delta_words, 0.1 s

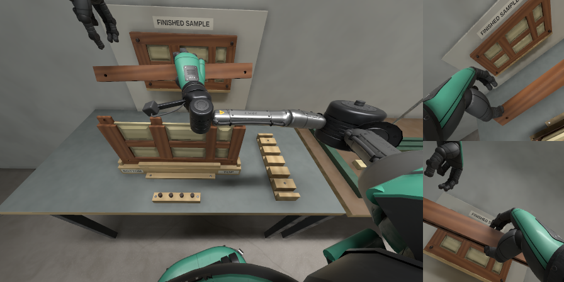R -93 170 458, -30 41 86, -3 -91 42, 34, tips 14 20 124, 23 69 125, 5 69 125, -10 43 56, -22 41 51. L -289 97 472, 1 100 4, -6 4 -100, 46, tips 15 -17 125, 24 -78 125, 6 -78 126, -10 -40 66, -22 -39 60. Base. Head -18 41. Camera 1325, 2 72 69, 100 -3 0

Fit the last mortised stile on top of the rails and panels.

R left 19 up 13 near 26 tipaway 10 cw 1 tipleft 1 close 15t503534489i498483495m500482493r500500500l501500501 L right 46 up 13 near 22 tipnear 3 ccw 2 open 1t500500500i500501501l500500500 B500500500
